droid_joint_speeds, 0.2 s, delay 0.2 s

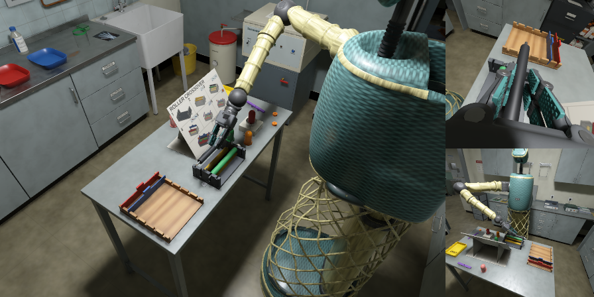R joints 95 41 52 122 38 5 37, 586 46 161, 13 80 -58, 99 -16 0, 24. Torso joints 844. Base. Camera 134 951 1105, 30 -65 -70, -91 -42 0

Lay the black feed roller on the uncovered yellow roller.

[-0.15, 0.03, 0.02, -0.08, -0.08, -0.04, -0.06, 1.00, 0.001, 0.000, 0.000, 0.00]
